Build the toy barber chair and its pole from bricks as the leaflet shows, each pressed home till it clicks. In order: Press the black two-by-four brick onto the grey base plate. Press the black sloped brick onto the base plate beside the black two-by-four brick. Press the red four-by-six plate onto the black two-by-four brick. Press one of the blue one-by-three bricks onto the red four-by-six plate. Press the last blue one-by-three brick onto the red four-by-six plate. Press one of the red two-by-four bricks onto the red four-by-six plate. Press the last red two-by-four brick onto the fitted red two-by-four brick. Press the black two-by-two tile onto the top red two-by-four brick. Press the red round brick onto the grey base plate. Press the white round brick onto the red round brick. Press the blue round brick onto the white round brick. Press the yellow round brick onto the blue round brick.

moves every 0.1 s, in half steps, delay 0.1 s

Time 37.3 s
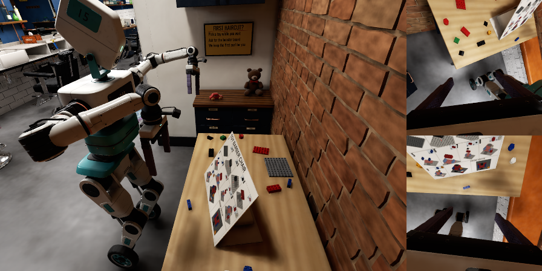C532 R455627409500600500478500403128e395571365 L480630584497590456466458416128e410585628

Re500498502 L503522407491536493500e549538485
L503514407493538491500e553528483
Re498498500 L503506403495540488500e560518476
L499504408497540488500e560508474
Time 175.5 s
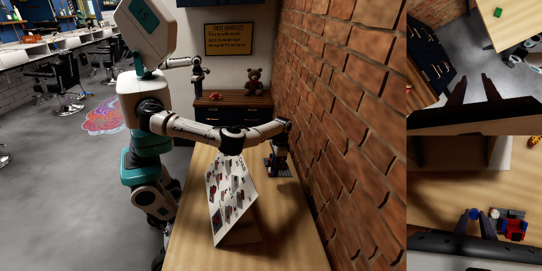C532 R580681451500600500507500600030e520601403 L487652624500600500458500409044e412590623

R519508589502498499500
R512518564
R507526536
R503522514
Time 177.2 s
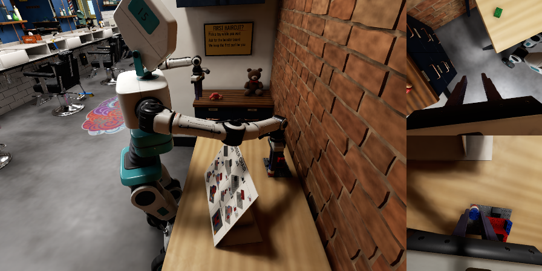C532 R583690468500600501505499600030e524607424 L487652624500600500458500409044e412590623

R495502498
R496502501
R503502507
R502508506
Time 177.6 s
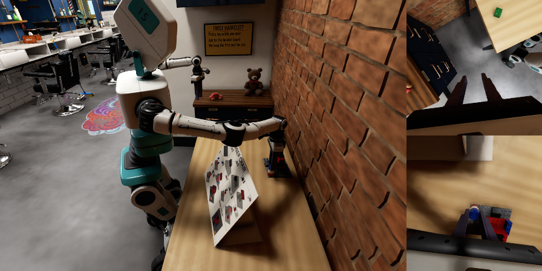C532 R583690468500600500506500600030e524607423 L487652624500600500458500409044e412590623

R500514500
R499520496
R499522496
R499518496
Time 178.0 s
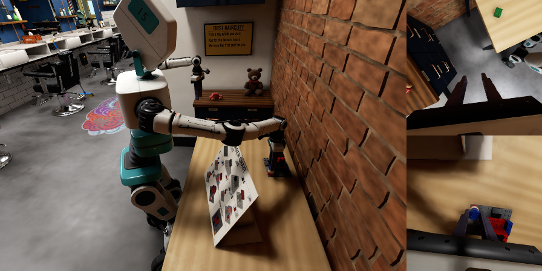C532 R583690469501600501506499600030e524607424 L487652624500600500458500409044e412590623

hold
hold
R499510498
R500502500498498501514
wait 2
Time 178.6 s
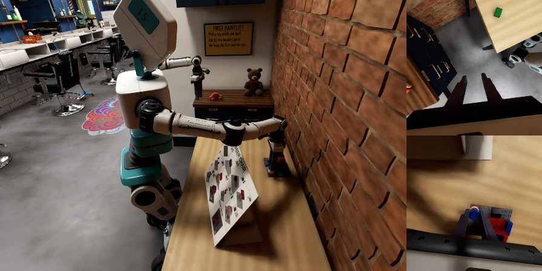C532 R583690469500600500505500600030e524607424 L487652624500600500458500409044e412591623

hold
R500498500
hold
hold
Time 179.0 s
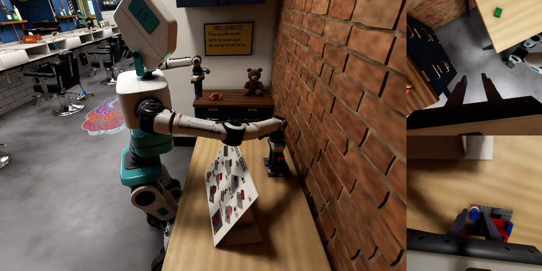C532 R583691469500600500505500600044e524607425 L487652624500600500458500409044e412590623

hold
R498482501
R491464504500500500514
R475462512501494502500
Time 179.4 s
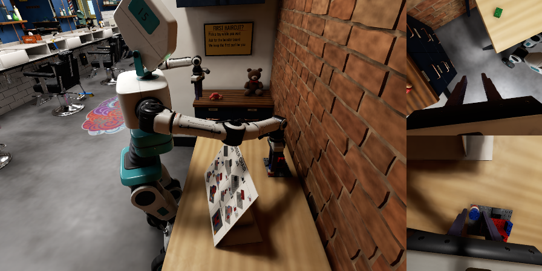C532 R583689469500600500505500600044e524606424 L487652624500600500458500409044e412590623

R455472522501484502500
R440484529499476503500
R432496535500468504500
R429504538500464506500
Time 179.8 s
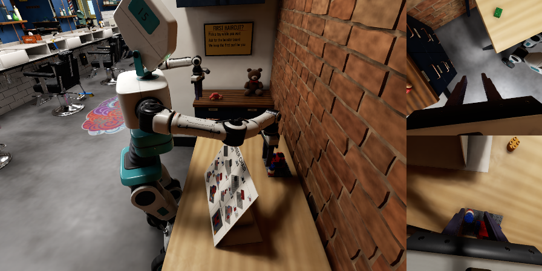C532 R572682474499600500491500600058e524603418 L487652624500600500458500409044e412590623

R428506536500464504500
R428508536500464504500e501498502
R430508535500464504500
R431508537498464505500
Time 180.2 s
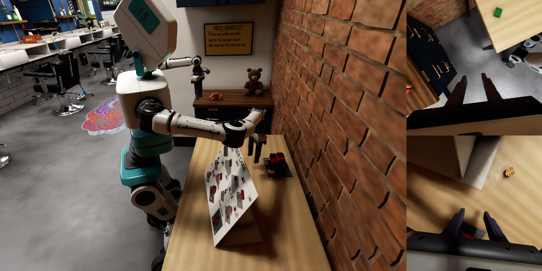C532 R558684481497600499467500594058e524603417 L487652624500600500458500409044e412590623

R428510536498464505500
R427512532498464505500
R427512528500464504500
R426512524499464503500
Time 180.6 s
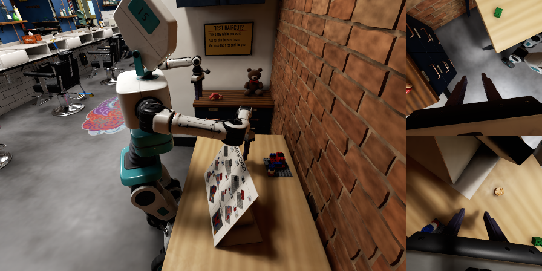C532 R542686488495600496442500582058e524604421 L487652624500600500458500409044e412590623

R424512520497466503500
R427516515497468503500
R431522509499472503500
R449530507499484503500
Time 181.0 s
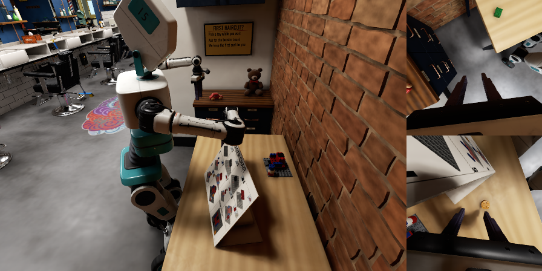C532 R526689493495600493423500564058e524606424 L487652624500600500458500409044e412590623

R472532504
R490524502500498500500
R497514499
R500506500
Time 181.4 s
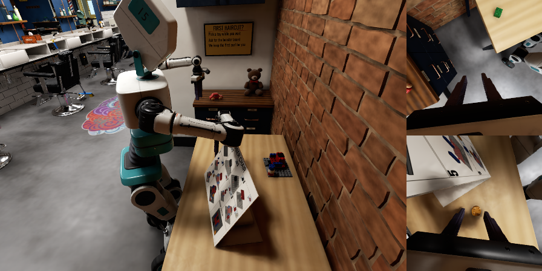C532 R519695494494599492418500557058e523610426 L487652624500600500458500409044e412590623

hold
hold
R500500500
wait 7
R494512502
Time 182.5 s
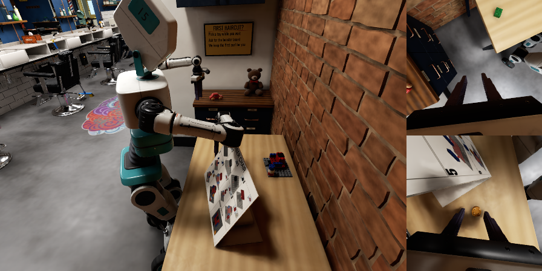C532 R519696494495600492418500557058e523610426 L487652624500600500458500409044e412590623

R490524502
R490526502
R494522502
R498514501
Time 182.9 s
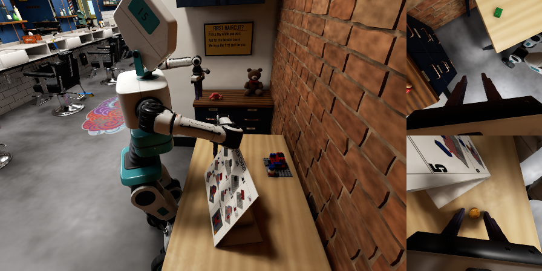C532 R517700494494599492418500557058e523613427 L487652624500600500458500409044e412590623

hold
R500500500
hold
R500500500500500500460
R500500500500500500460
R500500500500500500460
hold
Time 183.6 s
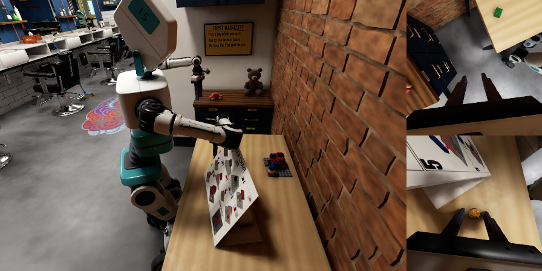C532 R517701494495600492418500557058e522613427 L487652624500600500458500409044e412590623

R500500500500500500460
R500500500500500500490
R500500500500500500490
R500500500500500500490
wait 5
R504482500
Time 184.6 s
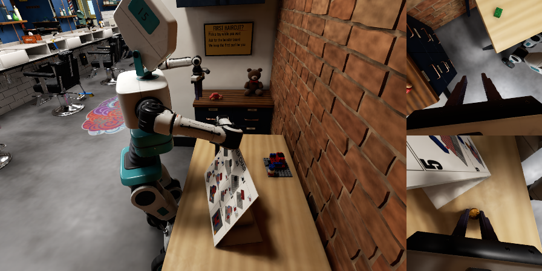C532 R517701494495600492418500557030e522613427 L487652624500600500458500409044e412590623

R512464498
R532454490501496502500
R556454483501490502500
R576458475500482500500
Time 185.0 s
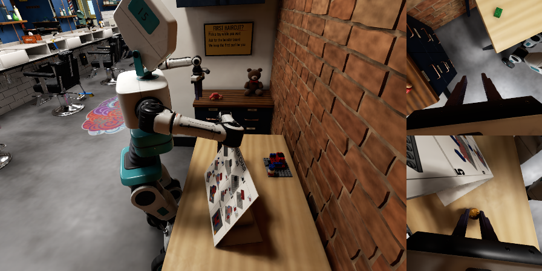C532 R522693493494600492417500555030e523610426 L487652624500600500458500409044e412590623

R585464472500478500500
R589468468499476498500
R587470465499474498500
R588472462500474500500
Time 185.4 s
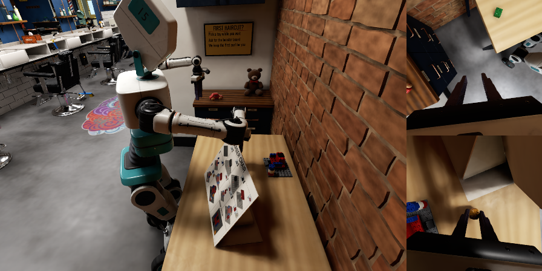C532 R540686487496600491409500541030e524604422 L487652624500600500458500409044e412590623

R588472462500476500500
R586472463499476498500
R587472465499476498500
R589474464499474498500
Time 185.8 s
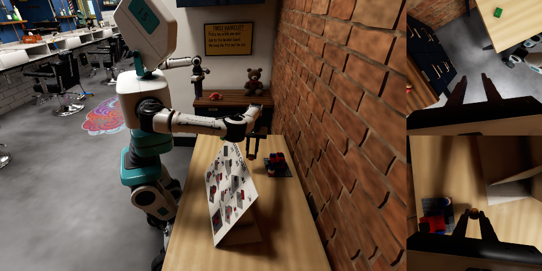C532 R560679478497600491403499523030e525600420 L487652624500600500458500409044e412590623

R588480462499474498500
R581490465499480498500
R568502472499486498500
R547516482499490498500
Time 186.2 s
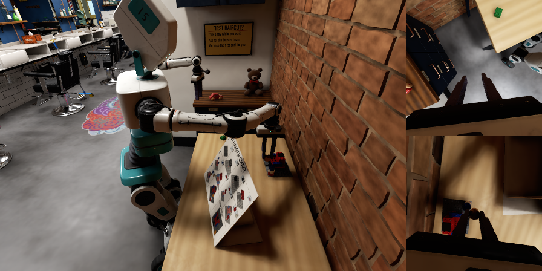C532 R578676471499600490400499507030e525598424 L487652624500600500458500409044e412590623

R524526491
R511522496
R504514499
R500508500
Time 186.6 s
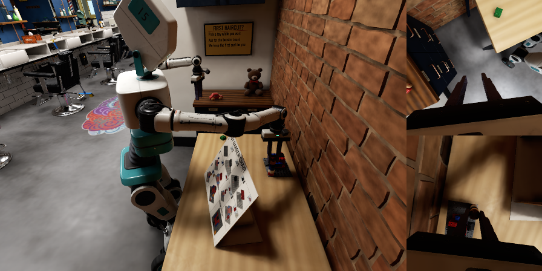C532 R583680469500600490400500504030e525600429 L487652624500600500458500409044e412590623

hold
hold
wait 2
R500512500
R500522500
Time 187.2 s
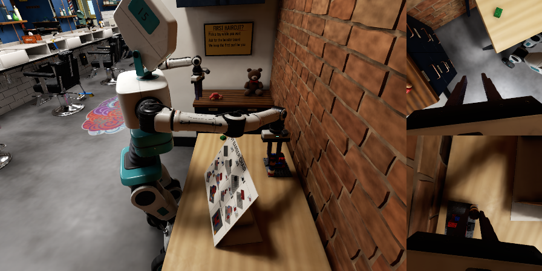C532 R583681469500600490400500504030e525601429 L487652624500600500458500409044e412590623

R500520500500502500500
R501510502
R500504504500500500500
R501502504
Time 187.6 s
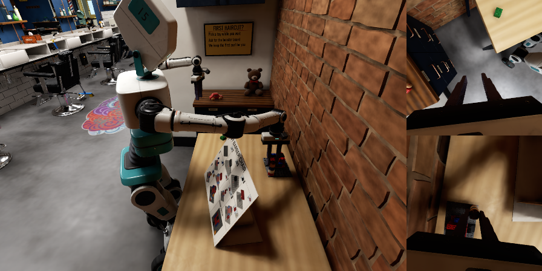C532 R583684469500599490400500505030e525602430 L487652624500600500458500409044e412590623

R502502499
R502502495
R499502496
R494502500
